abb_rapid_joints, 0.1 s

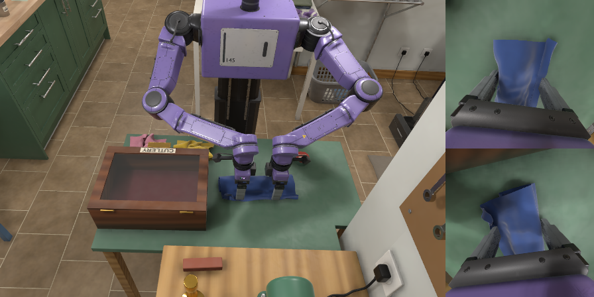R joints 57 18 103 85 -86 -109 9, 484 -18 16, 0 0 -100, -100 0 0, 85. L joints 71 34 87 95 -80 -93 0, 484 109 16, 0 0 -100, 100 -1 0, 85. Torso joints 835. Base. Camera 1150 -117 931, -68 3 -73, 0 100 4
T_ROB_R: MoveAbsJ [57.5,17.5,103.4,84.8,-85.9,-109.1,9.1], vmax, fine, tool0;
T_ROB_R: g_MoveTo 85.5;
T_ROB_L: MoveAbsJ [70.5,34.4,87.2,95.0,-79.7,-93.1,0.3], vmax, fine, tool0;
T_ROB_L: g_MoveTo 85.5;
Set_torso [834.6];
Set_base [0.0,0.0,0.0];

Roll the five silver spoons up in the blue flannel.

T_ROB_R: MoveAbsJ [57.7,17.2,103.6,83.6,-86.1,-108.4,7.8], vmax, fine, tool0;
T_ROB_R: g_MoveTo 88.5;
T_ROB_L: MoveAbsJ [70.7,33.7,87.3,93.5,-79.3,-93.0,-0.6], vmax, fine, tool0;
T_ROB_L: g_MoveTo 88.5;
